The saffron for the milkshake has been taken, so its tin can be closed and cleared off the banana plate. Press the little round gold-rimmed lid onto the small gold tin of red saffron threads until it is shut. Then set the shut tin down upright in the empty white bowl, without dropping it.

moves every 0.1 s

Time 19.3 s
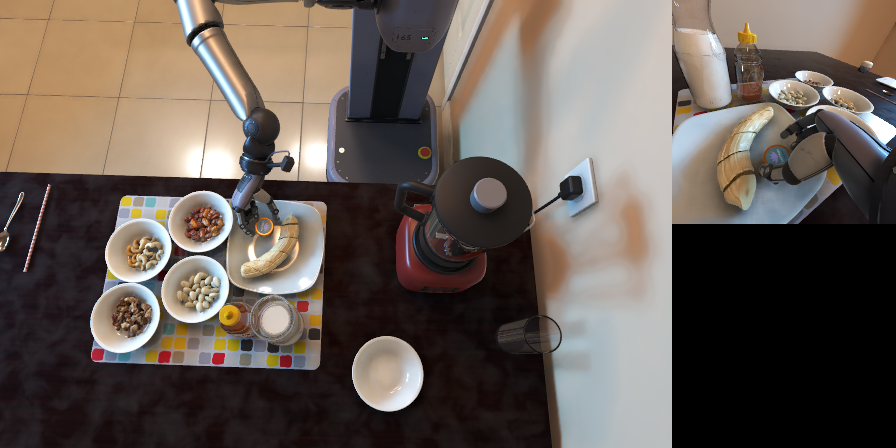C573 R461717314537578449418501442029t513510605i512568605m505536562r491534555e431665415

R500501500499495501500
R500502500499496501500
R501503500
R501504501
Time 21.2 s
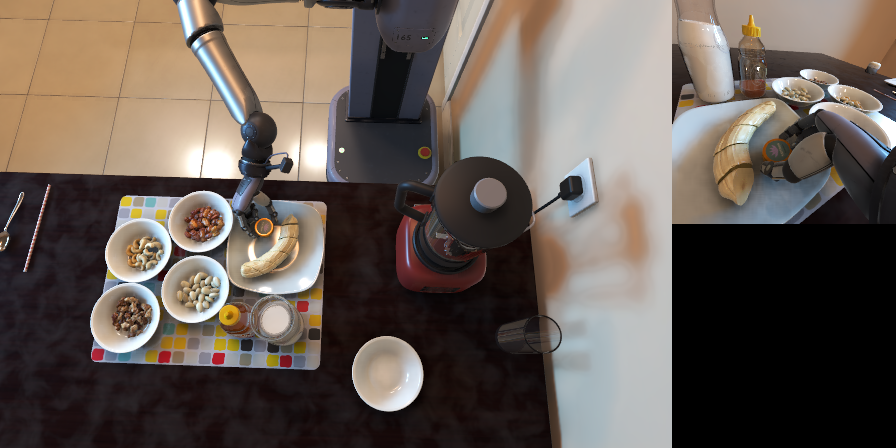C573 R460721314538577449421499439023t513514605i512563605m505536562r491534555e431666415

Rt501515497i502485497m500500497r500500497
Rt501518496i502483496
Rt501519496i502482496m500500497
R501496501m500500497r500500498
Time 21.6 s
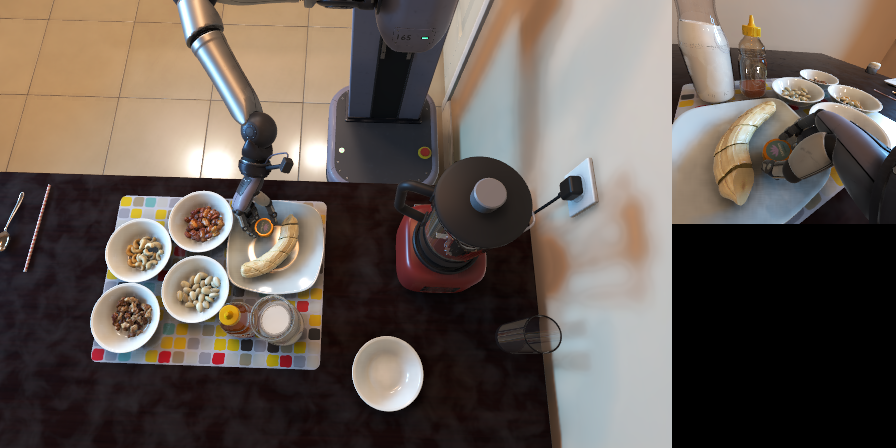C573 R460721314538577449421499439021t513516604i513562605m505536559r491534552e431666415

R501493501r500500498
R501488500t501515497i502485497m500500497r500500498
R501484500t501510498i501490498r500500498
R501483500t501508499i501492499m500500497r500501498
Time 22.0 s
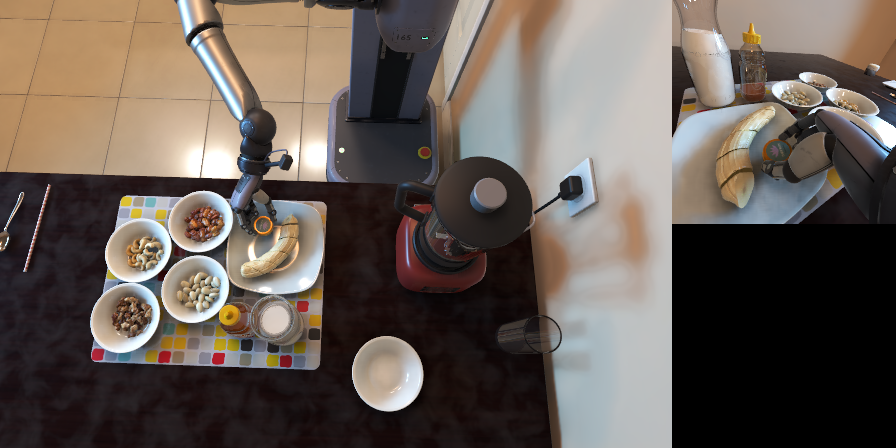C573 R460717314538577449421500439022t512515605i513562605m505536555r491534550e431666417

R501485500r500501498
R501490500m500501498
R501494500r500501499
hold
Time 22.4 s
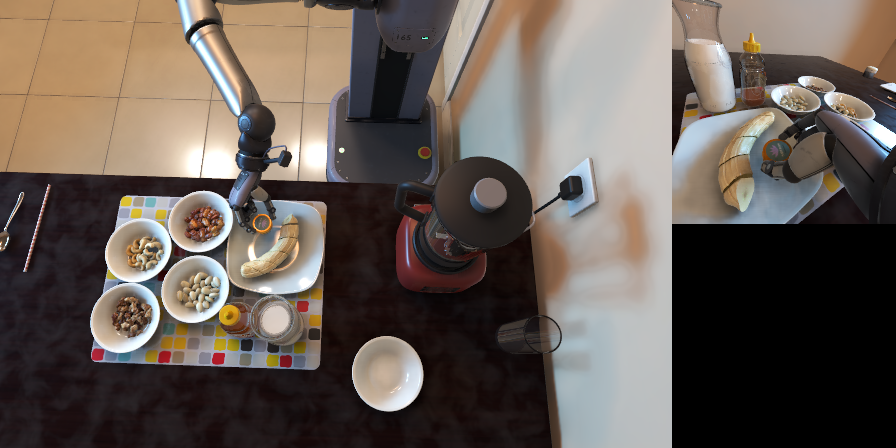C573 R460714314538577449421499439022t513515605i513563606m505537553r491535548e431667418

hold
hold
R506491495
R512482490
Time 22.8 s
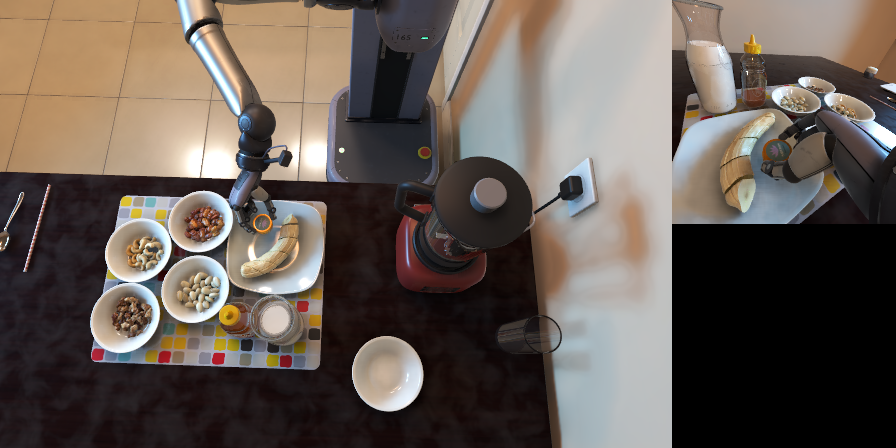C573 R461713313538577449421499439022t513515605i513563606m505537553r491535548e431667418

R521471481499501501500
R529465473
R535463466499501502500e522451455
R540464461499501502500
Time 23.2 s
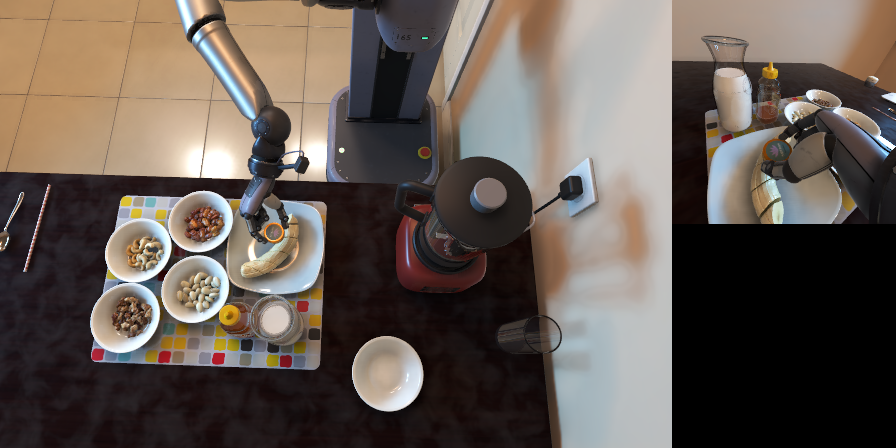C573 R470702304537577448420498440022t513515605i513563606m505537553r491535548e435653407

R542469458499501502500t501510498i501490498
R544473456t501512498i501488498r500501499
R545478455498500501500t501513498i501487497
R546482454498499501500t501515497i502485496
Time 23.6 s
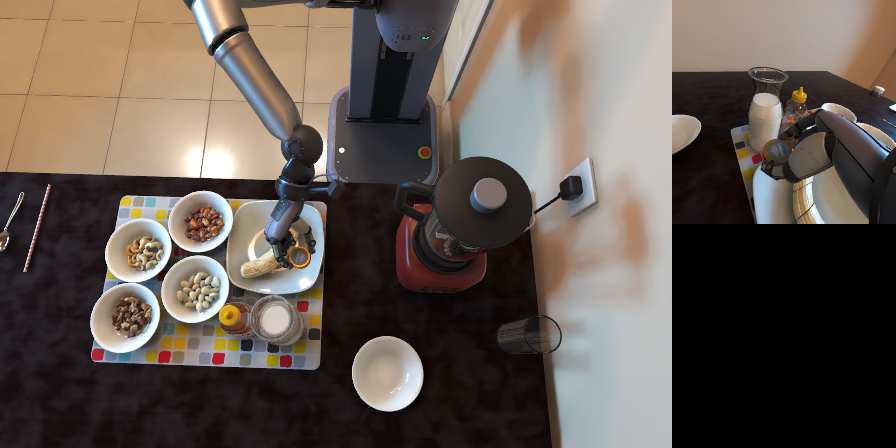C573 R482694292535578448420496441022t513515605i512562605m505537553r491536547e447640390

R545486453498496501500t501517497i502483496
R545490452498494501500t501519496i502482496
R544495451497492501500
R543500450497492501500
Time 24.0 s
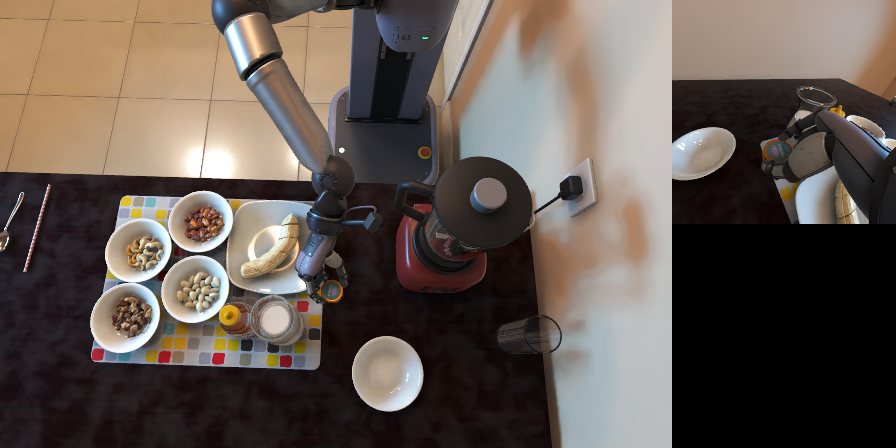C573 R499691274538577448424494436021t513516605i512562605m505537553r491536547e462638376

R542506450497492501500
R541511451497491501500
R539518452497491501500
R537524454497491500500
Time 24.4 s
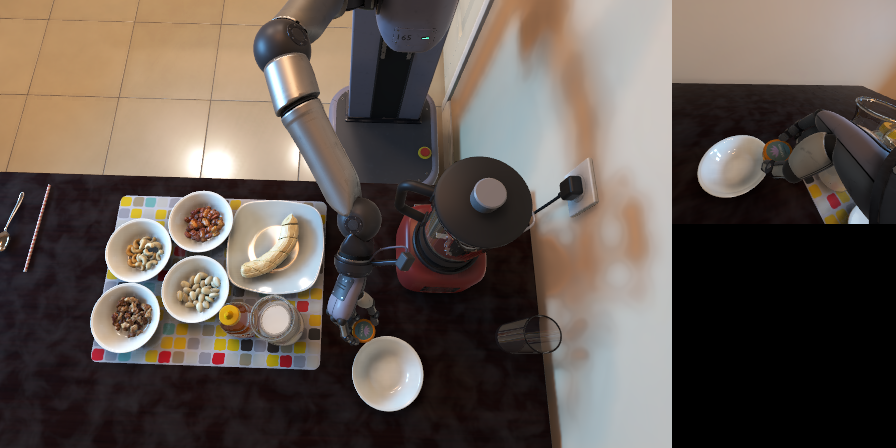C573 R512695257542576450431492428021t513516605i512562605m505537553r491536547e477645364

R532531458496491500500
R526535463496491500500
R518533472496493500500
R510527481497495500500
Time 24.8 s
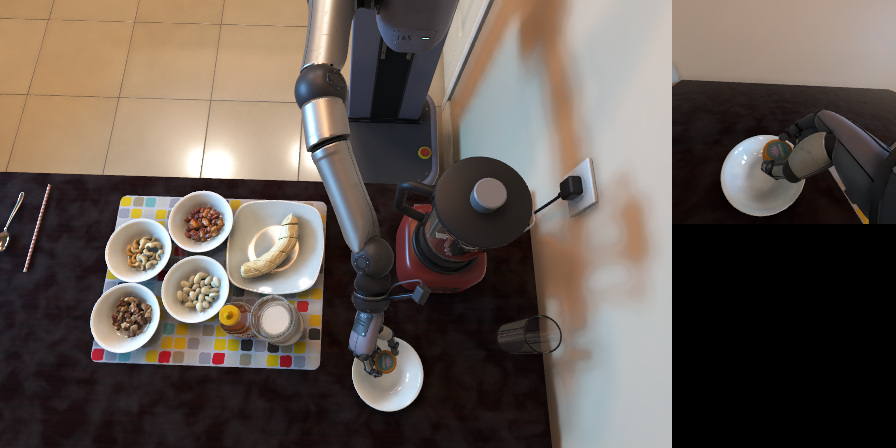C573 R521705246547574452437490423021t513516605i512562605m505537553r491536547e492661356

R504517490
Rt501516497i503485497
Rt500510498i502490498
Rt500508499i502492499
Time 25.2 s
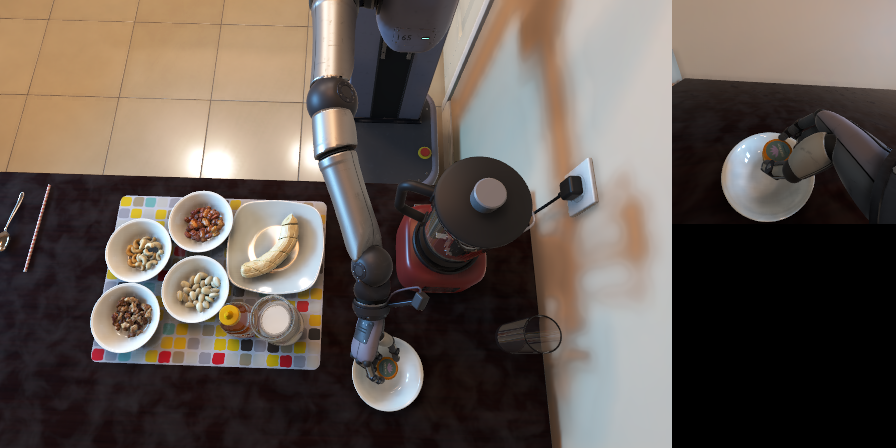C573 R522710244548574452439489422022t513515605i513562605m505537553r491536547e497668355

R500499500
hold
Ri500491498
hold
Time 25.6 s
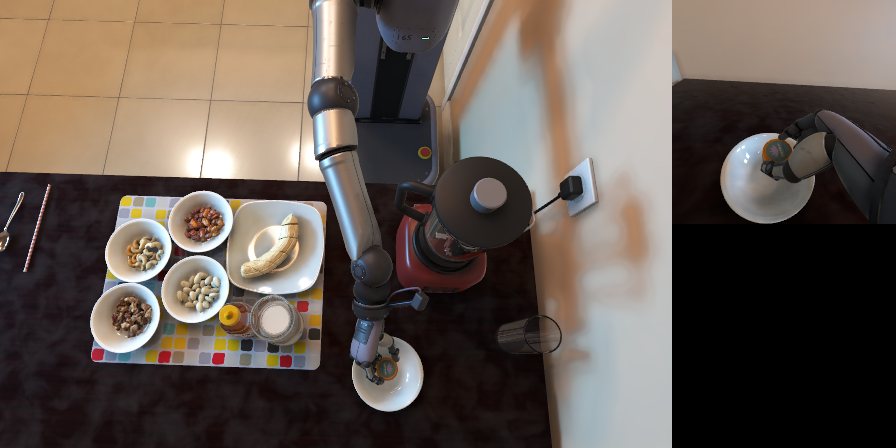C573 R522710243548574452439489422022t512515605i513562605m505537553r491536547e497669355

R501504502
R501513503501499501500
R502521503502499501500
R502526503502498502500
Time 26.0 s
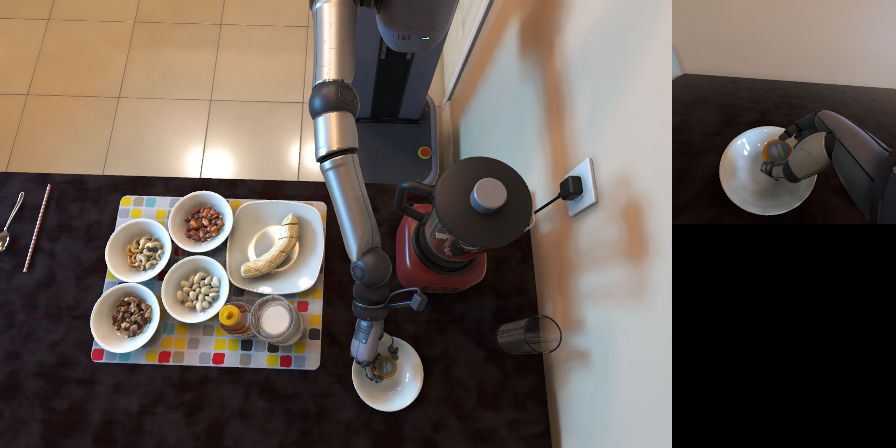C573 R522714244548575454440489421023t512515605i512562605m505537553r491536547e498671355

R502523503502498501500
R501518503501499501500
R500512502
R500509501
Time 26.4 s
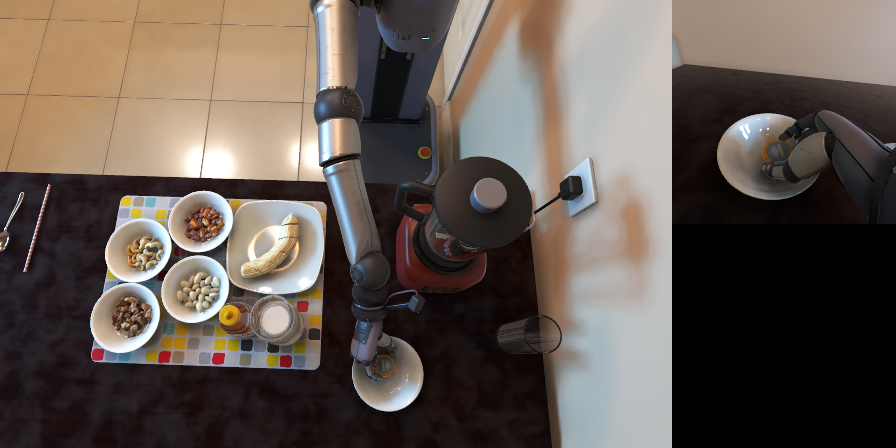C573 R522720244548576455441490420023t512515605i512562605m505537553r491536547e500675355

R501507501
hold
hold
hold
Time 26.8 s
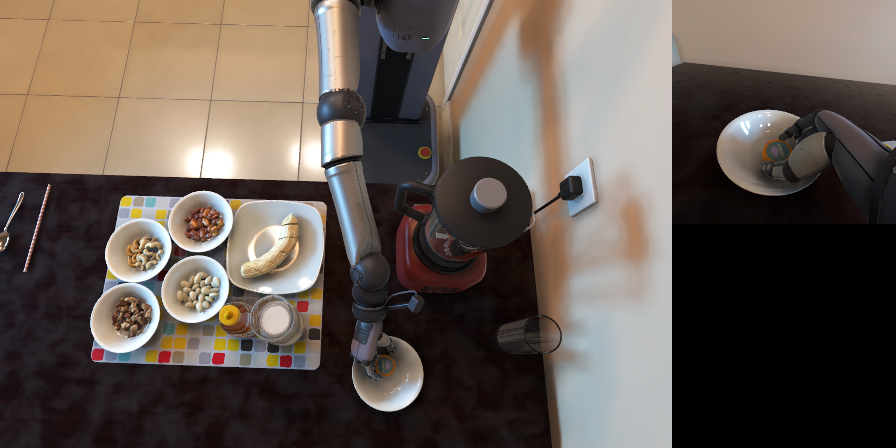C573 R522722244548576455441490420023t513515605i512562605m505537553r491536547e501677356

Rt500507499i501494499
Rt500502500i500498500
Rt500499500i500501500
Rt500498500i500502500
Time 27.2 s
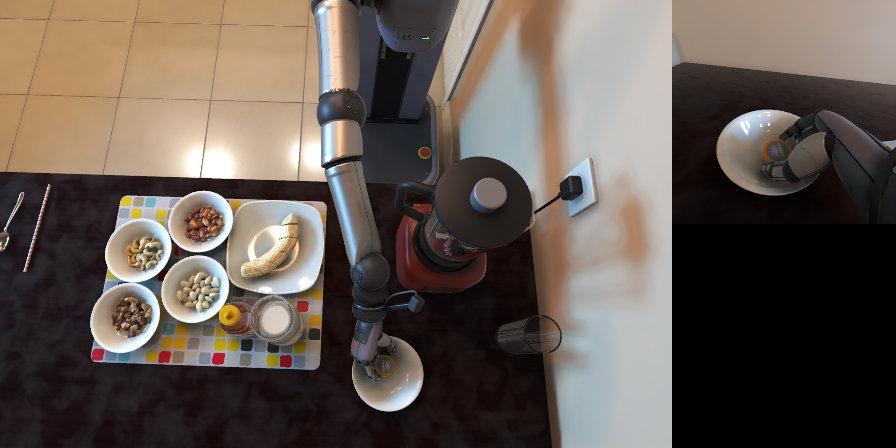C573 R522722244548576455441490420024t513514605i512563605m505537553r491536547e501677356

Rt500497500i500503500
Rt500497500i500503500
Rm500500501r500500501
Rt500499500m500499504r500499504
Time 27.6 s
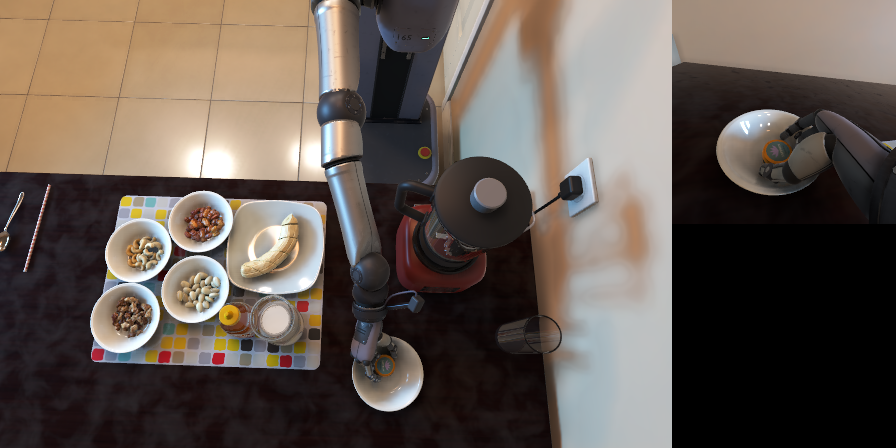C573 R522722244548576455441490420029t512511605i512566605m505537553r491536547e501677356

R501497501m500500505r500498505
R502486500t500501500m500500505r500498506
R503473499m500500505
R502457498r500499503
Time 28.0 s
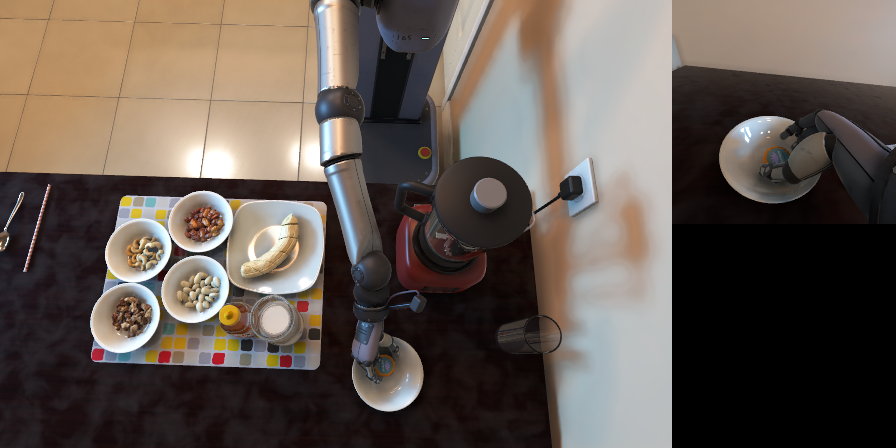C573 R523717244548576455441490420028t513511605i512567605m505537560r491534554e500675355

R501448499m500500503
R500450500r500500501
R499459500r500500501
R500475500
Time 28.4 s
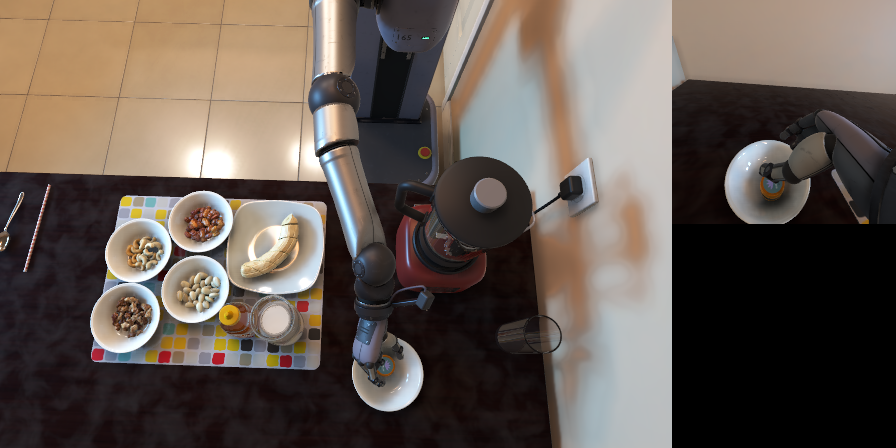C573 R522702243548576455441490420028t513511605i512567605m505537562r491534555e498666355

R501487500
R501495501
hold
hold
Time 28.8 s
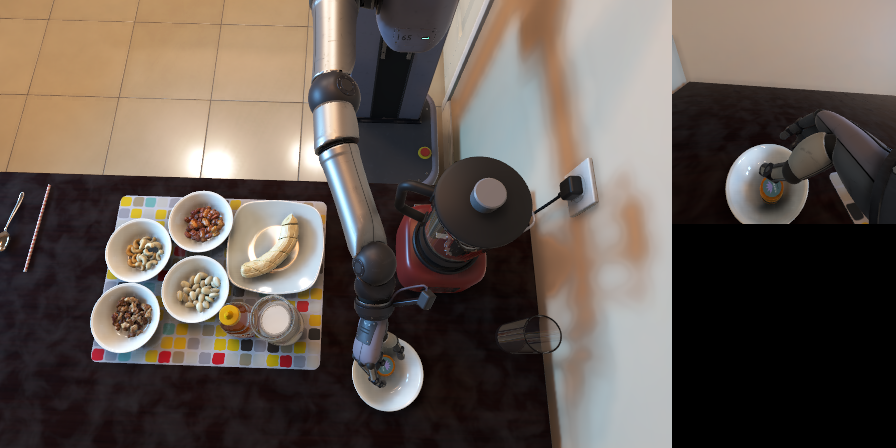C573 R522701243548576455441490420028t513511605i512567605m505537562r491534555e498665355

hold
hold
hold
hold
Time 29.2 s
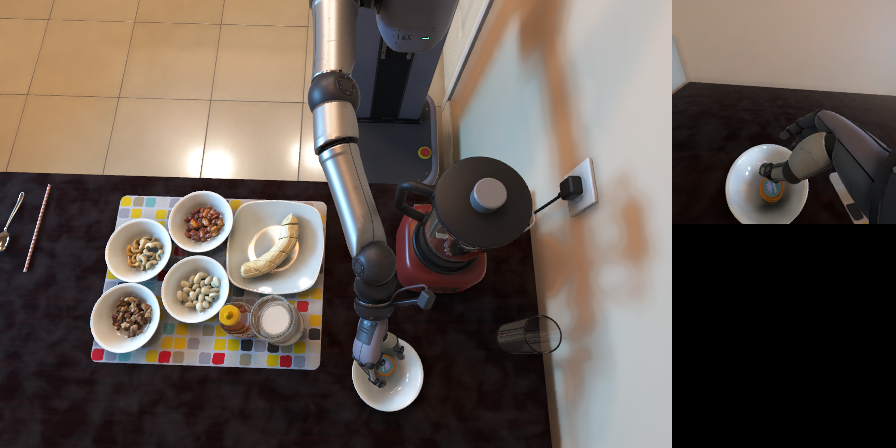C573 R522701243548576455441490420028t513511605i512567605m505537562r491534555e498665355

hold
hold
hold
hold
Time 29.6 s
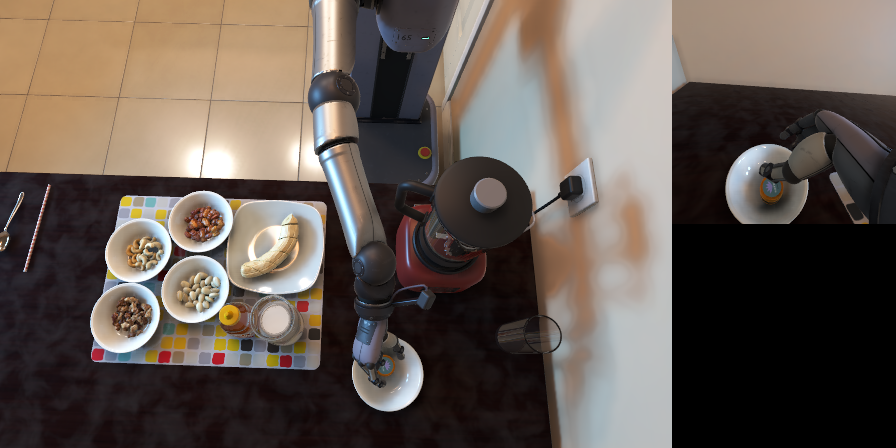C573 R522701243548576455441490420028t513511605i512567605m505537562r491534555e498665355

done
